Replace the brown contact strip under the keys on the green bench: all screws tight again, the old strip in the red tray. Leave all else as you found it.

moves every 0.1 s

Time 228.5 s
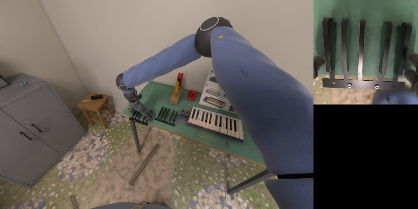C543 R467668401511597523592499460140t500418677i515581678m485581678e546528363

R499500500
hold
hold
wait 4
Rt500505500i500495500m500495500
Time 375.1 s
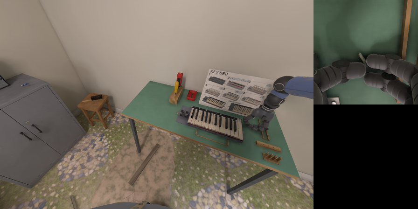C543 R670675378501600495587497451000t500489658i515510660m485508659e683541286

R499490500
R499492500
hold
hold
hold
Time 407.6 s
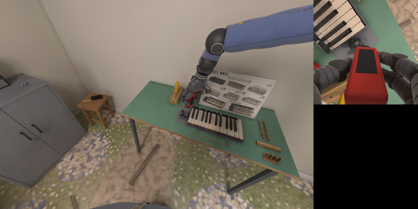C543 R553619392492599515410499457036t500471676i515529678m485529678e642497322

R530490540501526499500e506502496
R530491540501526499500e504502498
R531492539501526499500e502503500
R532493538501527499500e501504501
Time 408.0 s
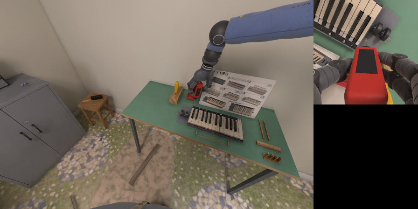C543 R567616410498599517400499496036t500471676i515529678m485529678e641497324

R534495535501528499500e502506502
R536504522501528499500e508510499
R536513509501526499500e514514495
R525520501501518499500e514516496
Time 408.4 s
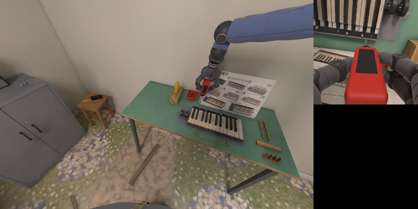C543 R583619418505599516407499536036t500471676i515529678m485529678e641501325

R511521498501509499500e510514498
R501513499
hold
R498498499
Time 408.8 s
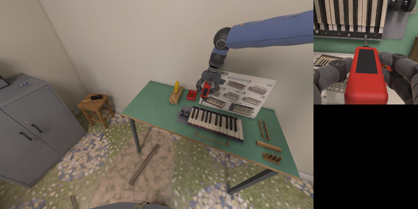C543 R584624418507598516408499540036t500471676i515529678m485529678e642505326

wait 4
R499498499
hold
hold
hold
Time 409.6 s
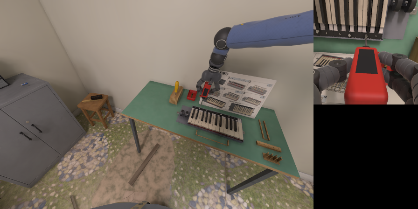C543 R585624418507598516408499540036t500471676i515529678m485529678e643504325

R498503499
R498507498
R499507499
R499505500
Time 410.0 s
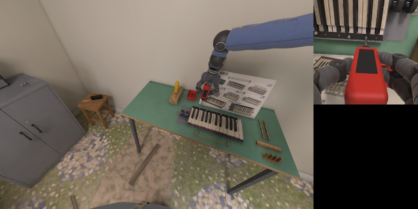C543 R584627418507598516408500540036t500471676i515529678m485529678e643506326

R499505500
R499505500
R499506499
R499507499
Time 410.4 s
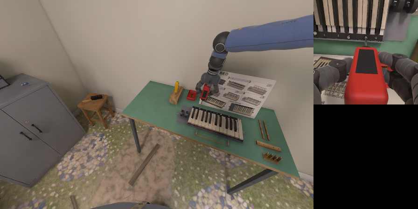C543 R585628418507598517408500540036t500471676i515529677m485529677e643507327

R499507500
hold
R500507500
hold
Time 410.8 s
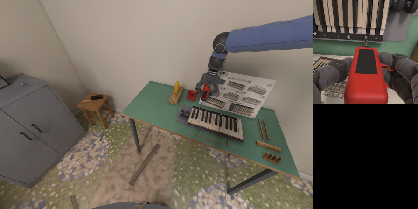C543 R585628418507598517408500540036t500471676i515529677m485529677e643507327

R499507500
hold
R499507500499500500500
hold
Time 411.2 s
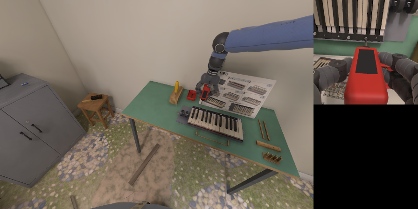C543 R584629418507598516408500540036t500471676i515529677m485529677e643507327

R500507500
R500507500
hold
R499507500
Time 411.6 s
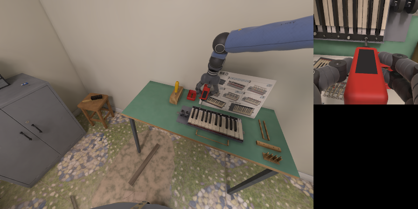C543 R585629418507598516408500540036t500471676i515529677m485529677e643508327

hold
hold
hold
R499507500
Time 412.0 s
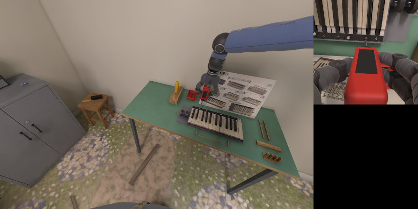C543 R584629418507598516408500540036t500471676i515529677m485529677e643508327

hold
hold
hold
hold
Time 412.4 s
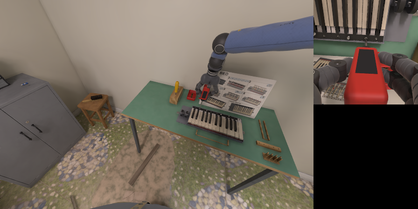C543 R584629418507598516408500540036t500471676i515529677m485529677e643508327

R499506500
R499506500
hold
R500506500
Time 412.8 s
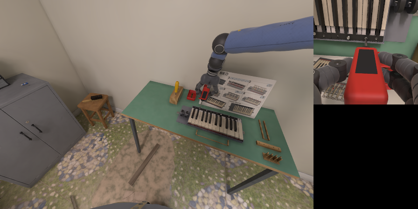C543 R584630418507598516408500540036t500471676i515528677m485529677e643508327

hold
R499507500t500525491
hold
hold
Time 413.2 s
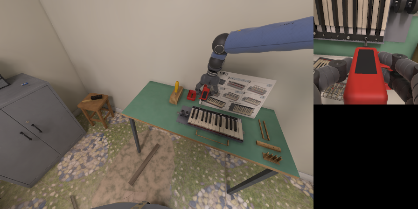C543 R584630418507598516408500539036t500470676i515528677m485529677e643508327

hold
hold
hold
R500501500500499501500
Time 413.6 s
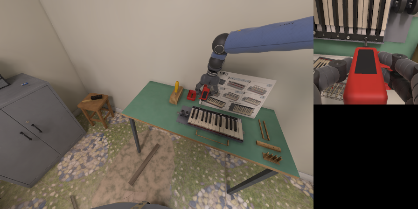C543 R584630418507598517407500537036t500470676i515528677m485529677e643508327

R500495500500497501500e507496492
R500486499
R502477498500501500500
R515481492500502500500
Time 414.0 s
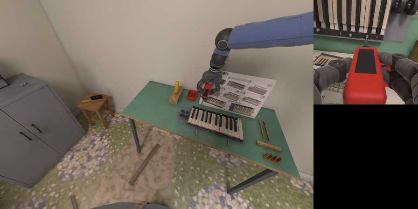C543 R586624417506598517407499536036t500470676i515528677m485528677e644505324

R527492487500504500500
R528500488500504500500e524502478
R520503492
R509502496
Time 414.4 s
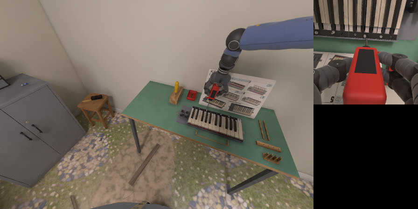C543 R597624413506598516408499539036t500470676i515528677m485528677e651505318

R501500498500501499500
hold
hold
R499503499499500499500
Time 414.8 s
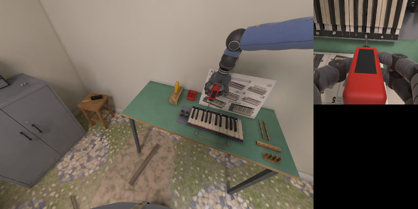C543 R597625413507598516408500540036t500470676i515528677m485528677e652505317

R499507499
R498507500
R499505500
R499505499
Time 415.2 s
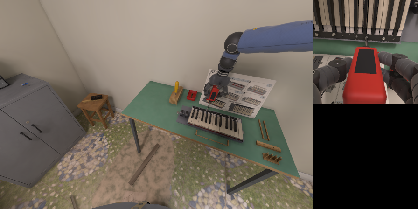C543 R597628412508598516408501540036t500470676i515528677m485528677e651507319

R498505499
R498505499
R499507499
hold
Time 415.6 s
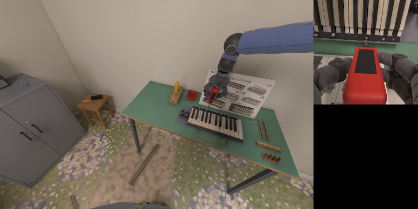C543 R597629413508598516408501540036t500470676i515528677m485528677e652508319

R500507500
hold
hold
R499507500
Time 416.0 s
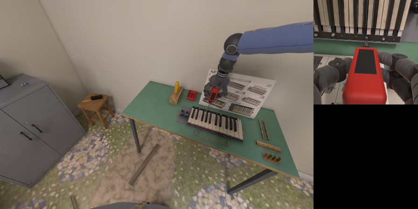C543 R597629413508598516408501540036t500470676i515528677m485528677e652508319

hold
R499507500
hold
hold
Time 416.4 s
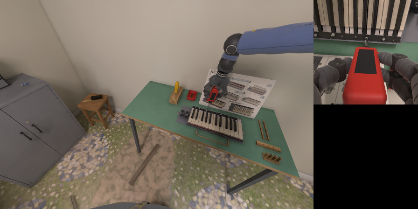C543 R597629413508598516408501540036t500470676i515528677m485528677e651508319

hold
R499507500
hold
hold
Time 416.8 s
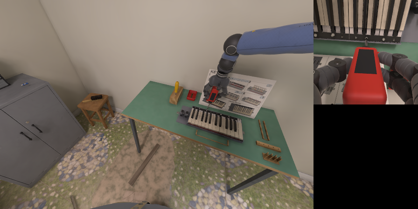C543 R597629413508598516408501540036t500470676i515528677m485528677e651508320

hold
hold
R500506500
hold
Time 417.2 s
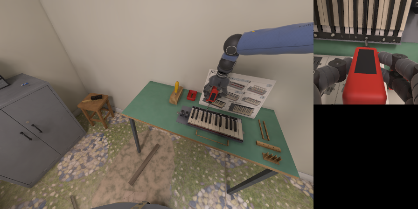C543 R597630413508598516408501540036t500470676i515528677m485528677e651508320

R499506500
R499506500
R499506500
hold
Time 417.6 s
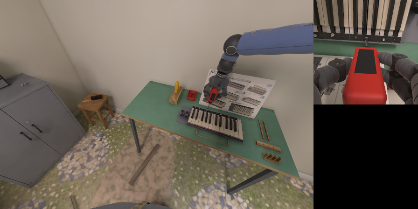C543 R597630413508598516408501540036t500470676i515528677m485528677e652508320

R499506500
hold
hold
hold
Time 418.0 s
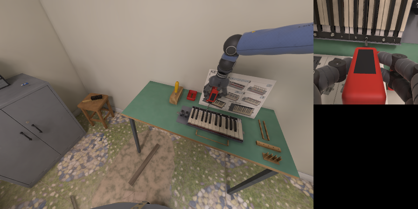C543 R597630413508598516408501539036t500470676i515527677m485529677e651508320

R500507500
hold
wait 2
R499501500499499500500
R499495500499497500500e505497493
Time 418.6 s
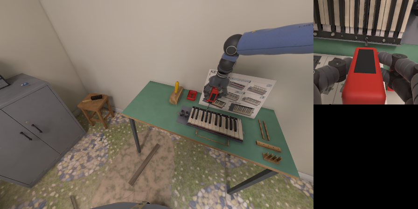C543 R597630412507599516407501536036t500470676i515528677m485528677e651508319

R500487499500498500500e506493490
R503478497e508490486
R515481489500501500500e517494478
R529491481500503500500e527501470
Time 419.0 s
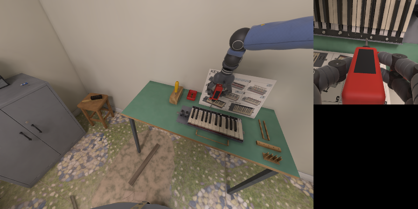C543 R602623409507598516407501536036t500470676i515528677m485528677e654504315

R537498477500503500500e532505465
R537500478500503500500e530506465
R529502482e524507471
R517503488500501500500t500527490i500479493e517507480
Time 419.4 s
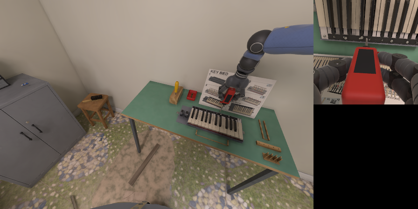C543 R617624401507598516408501539036t500470676i515528677m485528677e664506303

R507501495e509504489
hold
R499499500
hold
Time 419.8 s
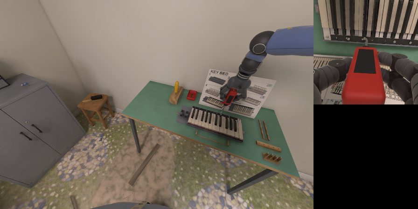C543 R618625400508598516408501540036t500470676i515528677m485528677e666506301

hold
hold
R497503500499500499500
R495508500
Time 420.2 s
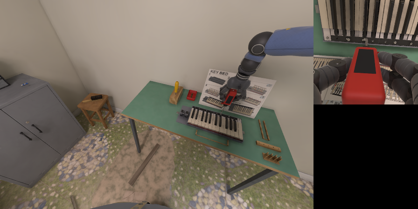C543 R618626400508599515408502540036t500470676i515528677m485528677e665506302

R496509501
R499508500
R501504500
R502500500
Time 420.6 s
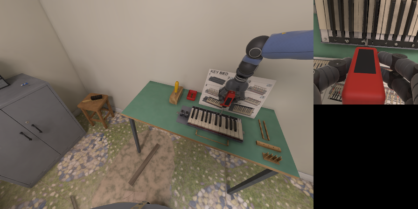C543 R618629400508599515408502540036t500470676i515528677m485528677e665508303

R501498501
R501498500
R501497500
R501497501
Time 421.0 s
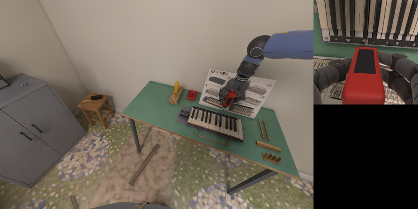C543 R619629400508599515408502540036t500470676i515528677m485528677e666508302

R501498501
R501498500
hold
hold
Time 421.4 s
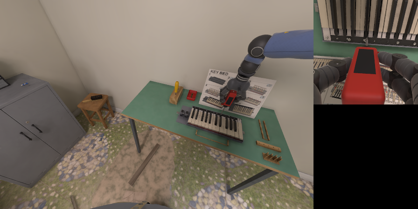C543 R620628401508599515408501540036t500470676i515528677m485528677e666508302

hold
R499499501500501499500
R500499501
R501499501
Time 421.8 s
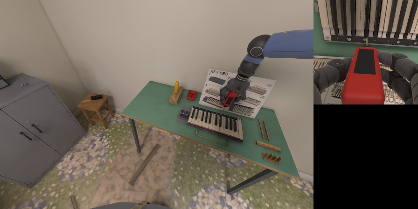C543 R620628401509599515409502540036t500470676i515528677m485528677e666508302

R501499501
R501499501
R501499501
R501500501
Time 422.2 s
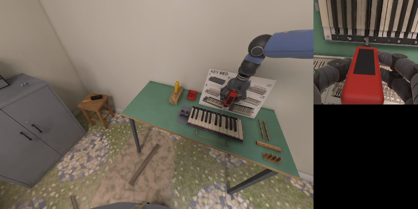C543 R621628401508599515409502541036t500470676i515528677m485528677e666509302

hold
hold
R499498500
hold
hold
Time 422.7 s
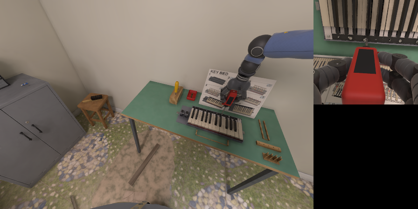C543 R621629401509599515409502541036t500470676i515528677m485528677e666509302

R498494500
R499489500
R501489500
R503491500
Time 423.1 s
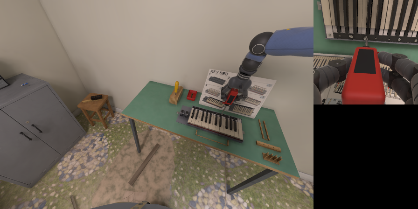C543 R621626402509598515409502541036t500470676i515528677m485528677e666507301

R502495500500499500500
R500498500e504500494
Re503500495
hold
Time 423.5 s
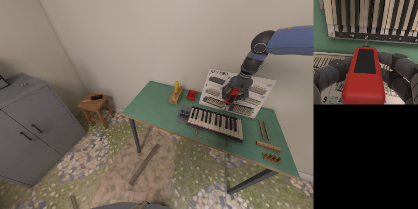C543 R622625402509598515408502540036t500470676i515528677m485528677e666506301

R500498500
R505499500
R509501501
R506505501
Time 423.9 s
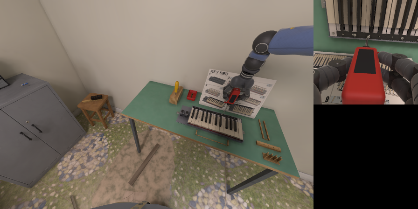C543 R625625402509598515408502540036t500470676i515528677m485528677e667507300

R502508500
R498506500
R496503500
R495500500
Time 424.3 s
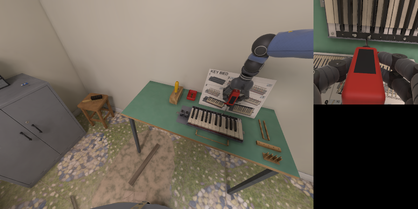C543 R625628402509599515408502540036t500470676i515528677m485528677e667509301

R495499499
R495498499
R495498499
hold
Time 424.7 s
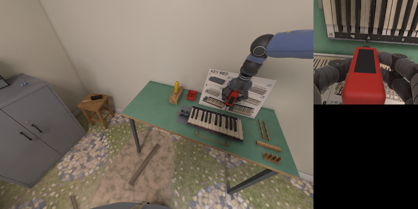C543 R623628402509598515408502540036t500470676i515528677m485528677e666509301

R498499500
R500499500
R502497500
R502493500
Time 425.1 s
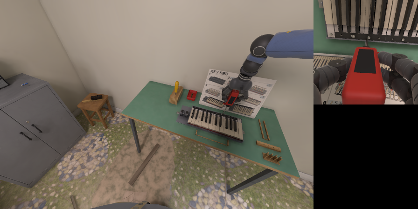C543 R624628402509598515408502540036t500470676i515528677m485528677e667509301

R500490500e504496492
R495490500
R492491499
R494495499
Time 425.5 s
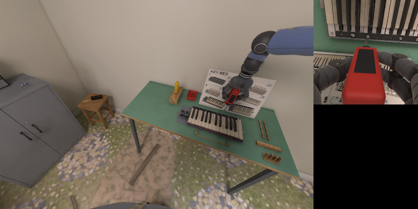C543 R623625402509598515408502540036t500470676i515528677m485528677e666507301

R497498500
hold
hold
R499502500
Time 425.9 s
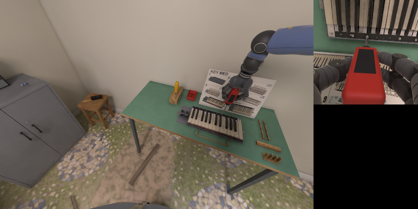C543 R622625402509598515408502540036t500470676i515528677m485528677e666506301

R498506500500501500500
R498507500
R499506500500500500500
R499505500
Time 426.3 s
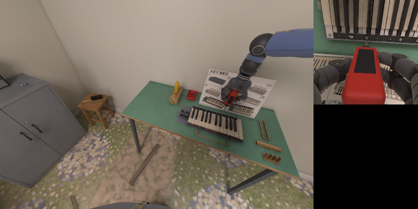C543 R622628402509599515409502540036t500470676i515528677m485528677e666508302

R499505500
R499506500
R499507500
R500507500
